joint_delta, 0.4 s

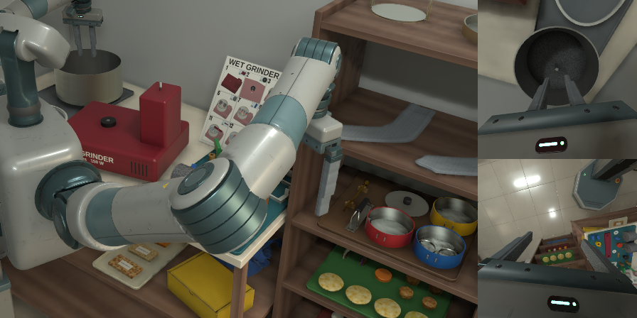R joints -2 122 29 108 -51 102 -149, 400 -449 386, 0 0 -100, 0 100 0, 128. L joints 113 75 -103 58 -95 95 -148, 533 803 180, 9 11 -99, -77 64 0, 38. Torso joints 624. Base. Camera -260 -1080 1012, 54 66 -53, 80 -60 7

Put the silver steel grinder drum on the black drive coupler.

L444516494524517439515500 B500500500
